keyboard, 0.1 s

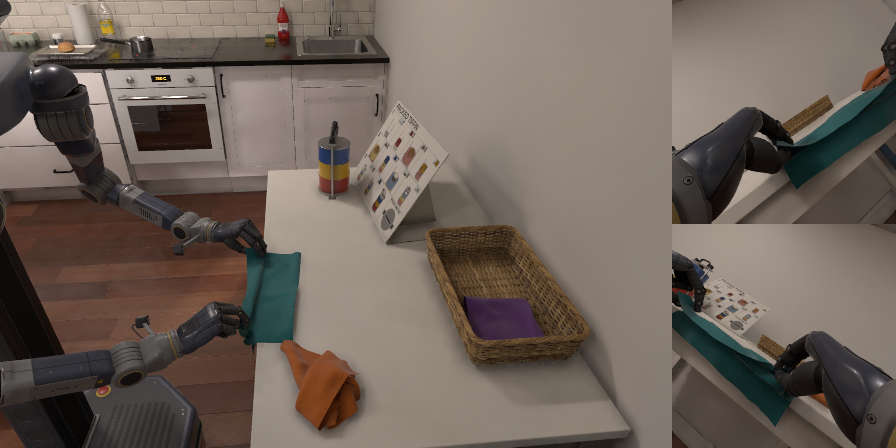R -205 743 723, 72 55 41, 48 -83 27, 0, tips 17 44 122, 24 54 124, 6 52 124, -11 43 56, -22 42 51. L -199 745 975, 78 56 -29, -52 83 19, 0, tips 16 -44 122, 23 -56 125, 6 -53 124, -10 -43 56, -22 -42 51. Base. Camera 1604, 0 55 83, 100 0 0

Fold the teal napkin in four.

R> a1 f2 L> a1 w1
